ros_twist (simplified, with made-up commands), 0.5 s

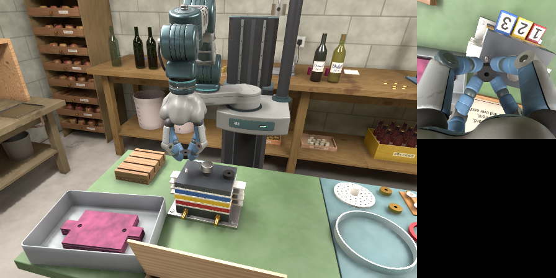R 589 -100 174, 0 0 -100, 47 88 0, 23, tips 0 -21 156, 21 0 157, 0 21 157, -21 0 157. Base. Camera 1117 77 510, -86 -19 -48, -22 98 1

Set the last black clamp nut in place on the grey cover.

twist: {linear: {x: 0.001, y: -0.001, z: -0.041}, angular: {x: 0.00, y: 0.00, z: 0.00}}
gripper: {position: 0.008}
thumb: {thumb_x: 0.000, thumb_y: 0.000, thumb_z: 0.000}
index: {index_x: 0.000, index_y: 0.000, index_z: 0.000}
middle: {middle_x: 0.000, middle_y: 0.000, middle_z: 0.000}
ring: {ring_x: 0.000, ring_y: 0.000, ring_z: 0.000}
cmd_vel: {linear: {x: 0.000, y: 0.000}, angular: {z: 0.000}}
